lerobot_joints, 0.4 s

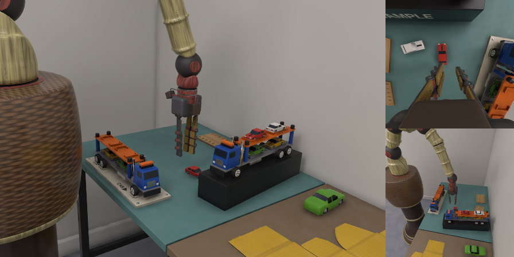R joints 18 28 51 80 1 21 73, 525 -157 93, -1 1 -100, -100 3 1, 33. Torso joints 398. Base. Camera -354 -944 573, 72 62 -33, 66 -75 4
{"j1.pos": 17.8, "j2.pos": 28.2, "j3.pos": 51.2, "j4.pos": 80.2, "j5.pos": 0.7, "j6.pos": 20.6, "j7.pos": 73.2, "grip.pos": 25, "t1.pos": 398.0, "forward.pos": 0.0, "left.pos": 0.0, "turn_left.pos": 0.0}

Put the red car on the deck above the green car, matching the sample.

{"j1.pos": 20.6, "j2.pos": 34.2, "j3.pos": 49.5, "j4.pos": 74.4, "j5.pos": -1.7, "j6.pos": 21.5, "j7.pos": 73.3, "grip.pos": 25, "t1.pos": 398.0, "forward.pos": 0.0, "left.pos": 0.0, "turn_left.pos": 0.0}
